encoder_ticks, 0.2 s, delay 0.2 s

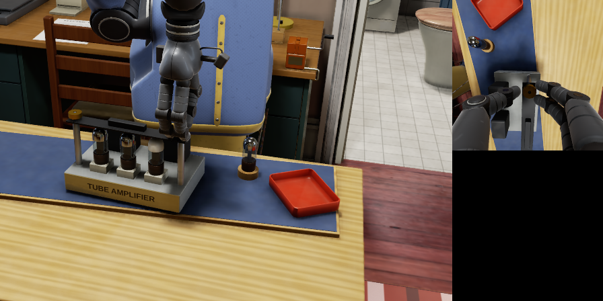R joints 154 9 -141 109 -36 49 -157, 677 -20 192, 0 1 -100, 95 -30 0, 26, tips 0 -25 176, 15 24 178, -15 23 177. Torso joints 453. Camera 1725 33 725, -87 3 -49, 1 100 5
3802,2152,441,3289,1643,2608,258,26,0,-25,176,15,24,178,-15,23,177,453

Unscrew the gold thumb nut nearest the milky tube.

3740,2204,546,3274,1482,2582,738,29,0,-26,176,15,25,178,-15,25,178,453
